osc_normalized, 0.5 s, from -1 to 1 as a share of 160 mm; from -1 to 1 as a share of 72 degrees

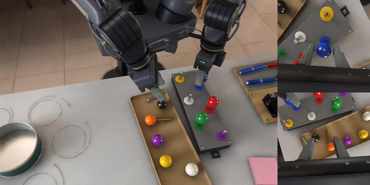R 524 -148 152, 18 41 -89, 92 -38 1, 45. L 485 27 87, 7 -3 -100, -59 81 -7, 45. Camera 870 -350 664, -56 22 -80, 37 93 0

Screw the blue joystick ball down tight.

[0.000, 0.000, 0.000, 0.000, 0.000, 0.000, 0.19, 0.000, 0.000, 0.000, -0.049, 0.030, 0.823, 0.19]
